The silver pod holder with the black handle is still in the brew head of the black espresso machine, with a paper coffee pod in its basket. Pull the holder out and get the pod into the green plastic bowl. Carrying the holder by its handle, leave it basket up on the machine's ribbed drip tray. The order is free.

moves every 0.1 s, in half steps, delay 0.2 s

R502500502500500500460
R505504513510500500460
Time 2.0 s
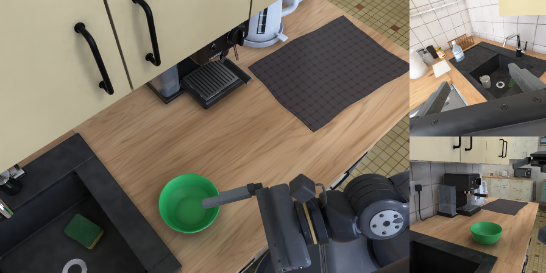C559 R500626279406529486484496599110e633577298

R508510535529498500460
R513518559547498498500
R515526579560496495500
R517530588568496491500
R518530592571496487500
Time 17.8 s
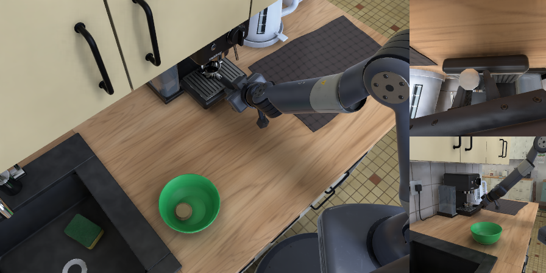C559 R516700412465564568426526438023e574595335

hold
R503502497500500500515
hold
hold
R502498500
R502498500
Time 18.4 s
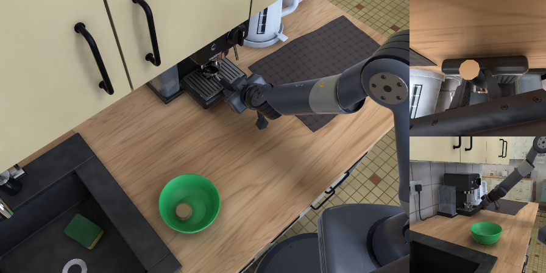C559 R516700411465564568426526438032e574595336

hold
R506490490
R513476477
R522458460
R529444447
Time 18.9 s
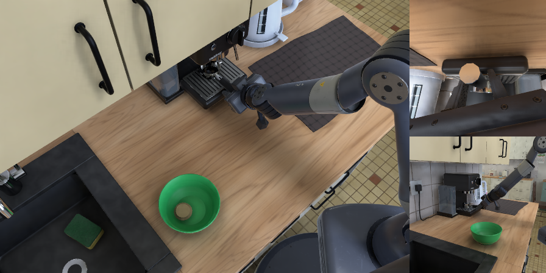C559 R516700411465564568426526438038e574595335

R532434440
R532432440
R526440449
R519454463
R512472479
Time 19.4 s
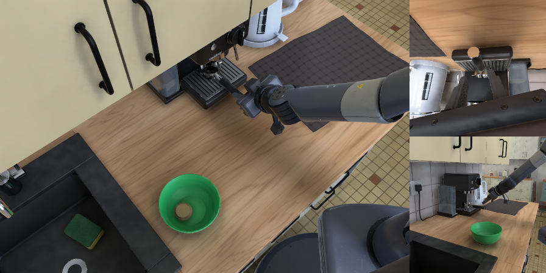C559 R523684397465564568426526438038e586583320

hold
R503498497
hold
R502498500
hold
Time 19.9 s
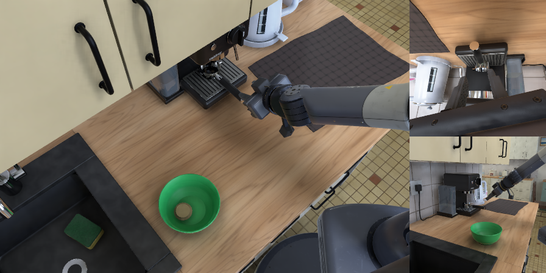C559 R526678392465564568426526438038e592580314

hold
hold
hold
hold
hold
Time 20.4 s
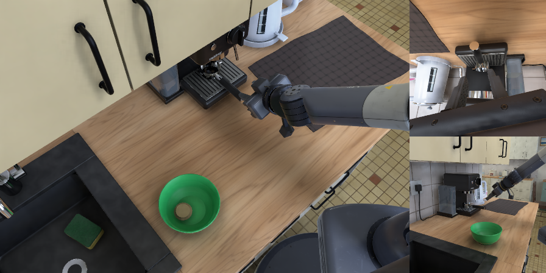C559 R526678392465564568426526438038e592580314

hold
hold
hold
hold
hold
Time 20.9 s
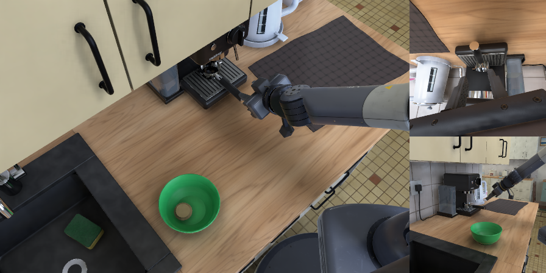C559 R526678392465564568426526438038e592580314

done
